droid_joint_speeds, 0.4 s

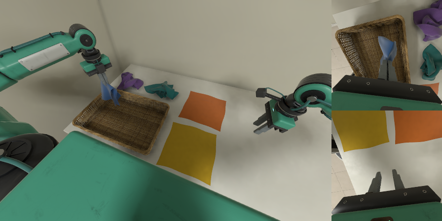R joints 88 56 -86 121 -87 87 -26, 489 -223 201, 0 11 -99, 100 0 0, 31. L joints 78 85 -71 113 92 -97 -84, 459 495 233, 0 0 -100, 93 -37 0, 2. Torso joints 640. Base. Head 22 52. Camera 124 29 623, 57 23 -79, 38 -93 0

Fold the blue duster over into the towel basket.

[0.00, 0.00, 0.00, 0.00, 0.00, 0.00, 0.00, 0.72, -0.06, 0.02, 0.01, -0.10, -0.02, 0.04, -0.79, 1.00, 0.000, 0.000, 0.000, 0.000, 0.00, 0.00]
